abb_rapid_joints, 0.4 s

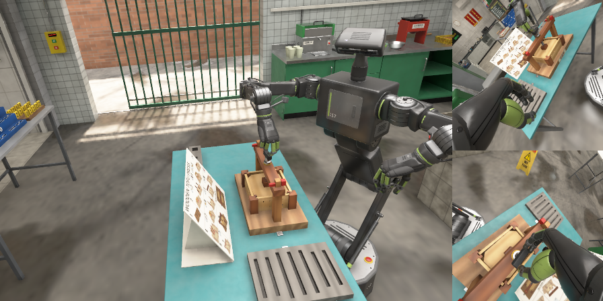R joints 94 32 -79 94 98 -86 -11, 461 -93 283, -10 -33 -94, 26 90 -35, 35, tips 15 22 124, 24 72 125, 7 72 125, -10 40 66, -21 39 60. L joints 80 85 -63 101 118 -80 -43, 403 381 310, 1 0 -100, -50 87 0, 19, tips 15 -30 125, 24 -64 126, 6 -64 125, -10 -41 66, -22 -39 59. Torso joints 456. Base. Camera 1234 694 903, -50 -71 -49, -80 60 -6
T_ROB_R: MoveAbsJ [93.9,32.3,-79.1,94.4,97.7,-86.3,-11.0], vmax, fine, tool0;
T_ROB_R: g_MoveTo 35.4;
T_ROB_R: Set_thumb [15.2,21.6,124.1];
T_ROB_R: Set_index [24.2,72.1,125.2];
T_ROB_R: Set_middle [6.8,71.9,125.1];
T_ROB_R: Set_ring [-10.3,40.3,65.7];
T_ROB_R: Set_little [-21.5,39.1,59.7];
T_ROB_L: MoveAbsJ [80.5,85.1,-62.6,100.5,117.8,-80.0,-42.9], vmax, fine, tool0;
T_ROB_L: g_MoveTo 19.1;
T_ROB_L: Set_thumb [14.7,-29.6,124.6];
T_ROB_L: Set_index [24.1,-63.6,125.8];
T_ROB_L: Set_middle [6.1,-63.9,125.4];
T_ROB_L: Set_ring [-9.7,-40.6,66.3];
T_ROB_L: Set_little [-21.5,-39.1,59.4];
Set_torso [456.3];
Set_base [0.0,0.0,0.0];

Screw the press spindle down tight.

T_ROB_R: MoveAbsJ [92.0,27.4,-76.3,87.7,106.7,-97.2,-62.3], vmax, fine, tool0;
T_ROB_R: g_MoveTo 35.3;
T_ROB_R: Set_thumb [15.2,21.0,124.1];
T_ROB_R: Set_index [24.2,72.0,125.2];
T_ROB_R: Set_middle [6.8,72.7,125.1];
T_ROB_R: Set_ring [-10.4,40.3,65.7];
T_ROB_R: Set_little [-21.1,39.1,59.1];
T_ROB_L: MoveAbsJ [80.6,85.0,-62.5,100.5,117.8,-80.2,-42.7], vmax, fine, tool0;
T_ROB_L: g_MoveTo 19.3;
T_ROB_L: Set_thumb [14.9,-29.1,124.6];
T_ROB_L: Set_middle [6.3,-64.5,125.4];
T_ROB_L: Set_ring [-9.8,-40.6,66.4];
T_ROB_L: Set_little [-21.1,-39.0,58.9];
Set_torso [455.1];
